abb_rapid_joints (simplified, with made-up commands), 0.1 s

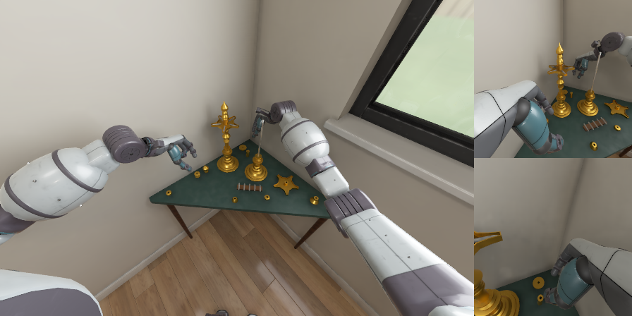R joints 57 14 -34 71 37 -64 30, 874 -16 209, -6 36 -93, 100 7 -4, 18, tips 22 31 153, 23 84 155, 9 55 93. L joints 23 63 -21 127 54 -57 53, 560 239 292, 0 -45 -89, -100 1 0, 31, tips 21 -23 153, 22 -93 155, 9 -54 93. Torso joints 547. Base. Head 6 48. Camera 135 8 804, 67 7 -74, 10 -100 0
T_ROB_R: MoveAbsJ [57.2,13.9,-34.4,71.5,36.8,-64.3,30.4], v10, fine, tool0;
T_ROB_R: g_MoveTo 17.8;
T_ROB_R: Set_thumb [21.6,31.2,153.5];
T_ROB_R: Set_index [23.0,84.1,155.1];
T_ROB_R: Set_middle [8.6,54.5,93.3];
T_ROB_L: MoveAbsJ [23.4,62.5,-20.8,127.2,54.1,-56.6,53.2], v10, fine, tool0;
T_ROB_L: g_MoveTo 30.9;
T_ROB_L: Set_thumb [20.9,-22.5,153.3];
T_ROB_L: Set_index [21.7,-93.3,154.6];
T_ROB_L: Set_middle [8.9,-54.4,92.7];
Set_torso [546.8];
Set_base [0.0,0.0,0.0];
Set_head [5.7,48.1];

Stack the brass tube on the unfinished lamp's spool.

T_ROB_R: MoveAbsJ [57.0,12.9,-34.5,68.1,38.0,-60.7,27.1], v150, fine, tool0;
T_ROB_R: g_MoveTo 18.2;
T_ROB_R: Set_thumb [21.8,31.0,153.5];
T_ROB_R: Set_index [22.7,85.2,155.4];
T_ROB_R: Set_middle [8.6,54.5,93.7];
T_ROB_L: MoveAbsJ [23.3,62.6,-20.8,127.2,54.2,-56.5,53.2], v10, fine, tool0;
T_ROB_L: Set_thumb [21.0,-21.8,153.3];
T_ROB_L: Set_index [21.6,-93.5,154.5];
T_ROB_L: Set_middle [8.9,-54.4,92.9];
Set_head [5.6,48.1];
